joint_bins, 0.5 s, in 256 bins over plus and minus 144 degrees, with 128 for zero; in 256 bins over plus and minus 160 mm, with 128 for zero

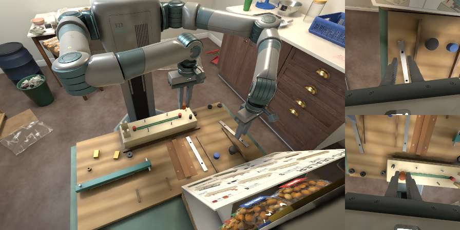R joints 93 3 -87 98 -86 93 -82, 500 110 172, -1 -1 -100, -3 -100 1, 21. L joints 91 47 -104 90 91 -77 -125, 655 331 50, 0 -1 -100, 21 -98 1, 31. Torso joints 673. Base. Camera 982 -131 688, -63 25 -73, 36 93 0

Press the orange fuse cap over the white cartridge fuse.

125 125 126 125 125 126 128 1 128 128 128 128 128 128 128 61 128 128 128 128
